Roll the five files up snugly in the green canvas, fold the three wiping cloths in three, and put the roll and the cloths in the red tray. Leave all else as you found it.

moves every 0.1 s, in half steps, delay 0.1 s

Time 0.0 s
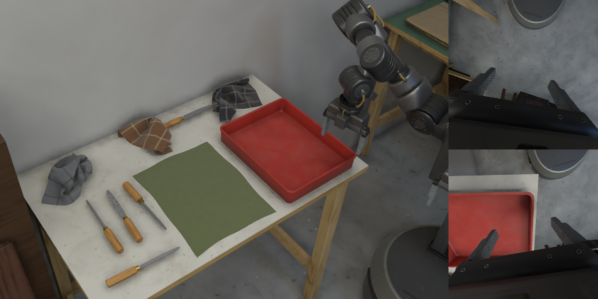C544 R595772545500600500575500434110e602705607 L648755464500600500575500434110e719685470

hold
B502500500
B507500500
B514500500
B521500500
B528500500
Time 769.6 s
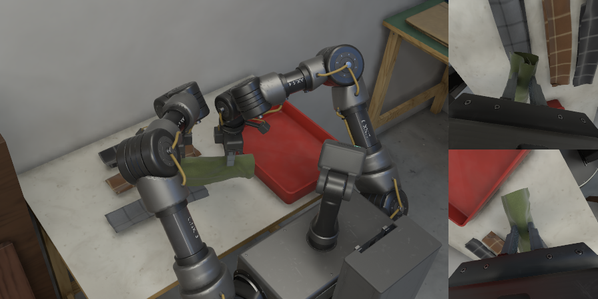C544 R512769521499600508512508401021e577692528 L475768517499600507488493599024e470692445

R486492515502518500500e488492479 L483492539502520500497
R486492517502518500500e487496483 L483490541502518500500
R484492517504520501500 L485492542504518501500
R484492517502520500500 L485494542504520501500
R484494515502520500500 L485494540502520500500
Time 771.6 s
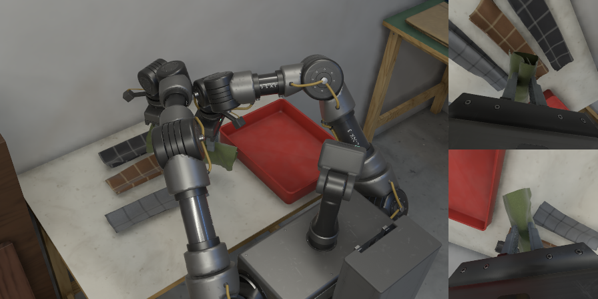C544 R501766532504599511469512406021e564693517 L466765544503599512531488594024e483703466

hold
L500496498
hold
hold
hold
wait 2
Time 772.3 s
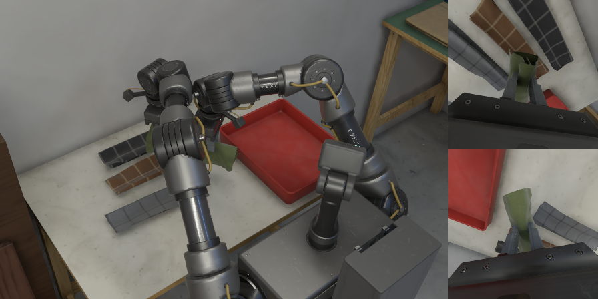C544 R501766532504599511469512406021e564693517 L466765544503599512531488594024e483703466

hold
hold
hold
hold
hold
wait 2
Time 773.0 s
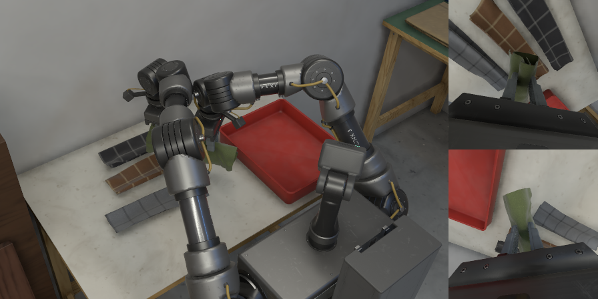C544 R501766532504599511469512406021e564693517 L466765544503599512531488594024e483703466

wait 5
B500500499
B500500496
B500500493
B500500490
B500500488
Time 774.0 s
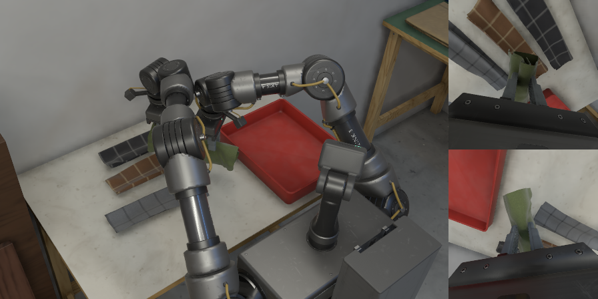C544 R503766533504599511468512406021e565693517 L467765545504599512532488594024e483703467

B500500486
B500500484
B500500483
B500500483
B500500483
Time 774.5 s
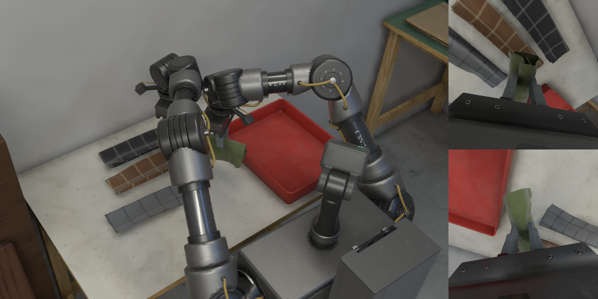C544 R509766537504599511463512408021e570693517 L474765551504599512538488592024e485703471

B500500483
B500500484
B500500485
B500500486
B500500488
